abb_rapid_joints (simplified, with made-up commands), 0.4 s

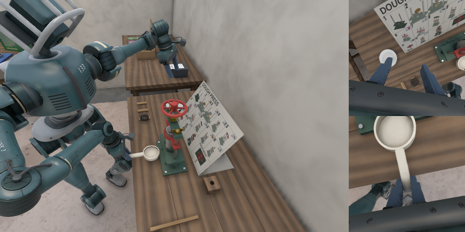R joints 83 19 -110 122 -127 67 68, 335 21 63, 25 25 -94, 71 -71 1, 17. L joints 112 86 -78 126 -87 110 42, 344 395 345, 29 17 -94, 10 -98 -14, 60. Torso joints 327. Base. Camera 727 -287 749, -35 66 -67, 86 51 5
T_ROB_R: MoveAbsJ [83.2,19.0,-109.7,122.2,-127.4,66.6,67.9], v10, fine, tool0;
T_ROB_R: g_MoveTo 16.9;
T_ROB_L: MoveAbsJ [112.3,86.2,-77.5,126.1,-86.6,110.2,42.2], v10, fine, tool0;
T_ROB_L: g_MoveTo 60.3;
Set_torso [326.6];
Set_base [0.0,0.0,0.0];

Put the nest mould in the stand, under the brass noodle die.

T_ROB_R: MoveAbsJ [82.4,18.7,-110.2,121.4,-128.4,66.1,68.0], v10, fine, tool0;
T_ROB_R: g_MoveTo 0.1;
